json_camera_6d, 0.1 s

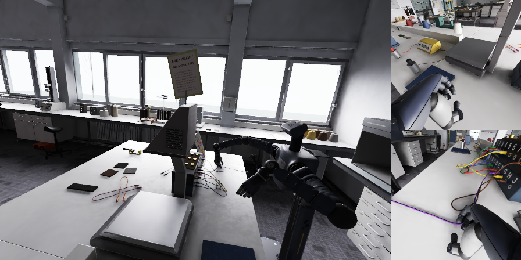R 278 379 1679, 40 91 13, -37 29 -88, 15, tips 17 26 106, 17 68 107, 7 44 74, -10 40 66, -21 39 60. L 248 346 903, -32 73 61, 74 -21 64, 7, tips 17 -31 106, 18 -63 108, 6 -44 74, -10 -40 66, -22 -39 60. Base. Camera 761, 7 -97 -25
{"right": {"position": [0.278, 0.379, 1.679], "rotation": [0.839, -0.306, -0.450, -0.369, 0.287, -0.884], "gripper": 0.015, "thumb": [0.017, 0.026, 0.106], "index": [0.017, 0.068, 0.107], "middle": [0.007, 0.044, 0.074], "ring": [-0.010, 0.040, 0.066], "little": [-0.021, 0.039, 0.060]}, "left": {"position": [0.248, 0.346, 0.903], "rotation": [-0.598, -0.651, 0.468, 0.736, -0.214, 0.643], "gripper": 0.007, "thumb": [0.017, -0.031, 0.106], "index": [0.018, -0.063, 0.108], "middle": [0.006, -0.044, 0.074], "ring": [-0.010, -0.040, 0.066], "little": [-0.022, -0.039, 0.060]}, "base": [0.000, 0.000, 0.000]}

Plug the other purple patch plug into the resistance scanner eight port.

{"right": {"position": [0.268, 0.377, 1.689], "rotation": [0.833, -0.301, -0.464, -0.384, 0.291, -0.877], "gripper": 0.014, "thumb": [0.017, 0.026, 0.107], "index": [0.017, 0.067, 0.107], "middle": [0.007, 0.044, 0.074], "ring": [-0.011, 0.040, 0.066], "little": [-0.021, 0.039, 0.060]}, "left": {"position": [0.248, 0.345, 0.904], "rotation": [-0.598, -0.650, 0.469, 0.736, -0.213, 0.643], "gripper": 0.008, "thumb": [0.017, -0.031, 0.106], "index": [0.018, -0.064, 0.108], "middle": [0.006, -0.044, 0.074], "ring": [-0.010, -0.040, 0.066], "little": [-0.021, -0.039, 0.060]}, "base": [0.000, 0.000, -0.001]}
